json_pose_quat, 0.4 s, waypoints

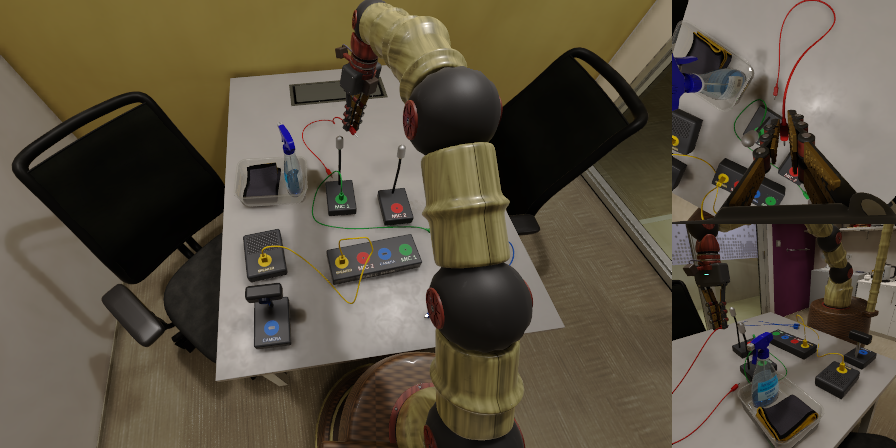R 773 195 228, 1 13 -99, 69 -72 -9, 12. Base. Head 3 58. Camera 50 198 854, 52 3 -85, 5 -100 0
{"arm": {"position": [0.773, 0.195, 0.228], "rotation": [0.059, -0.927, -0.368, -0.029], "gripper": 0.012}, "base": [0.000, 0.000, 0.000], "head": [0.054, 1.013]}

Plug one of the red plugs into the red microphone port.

{"arm": {"position": [0.726, 0.143, 0.318], "rotation": [0.194, -0.859, -0.443, -0.165], "gripper": 0.000}, "base": [0.001, 0.000, 0.000], "head": [0.051, 1.013]}
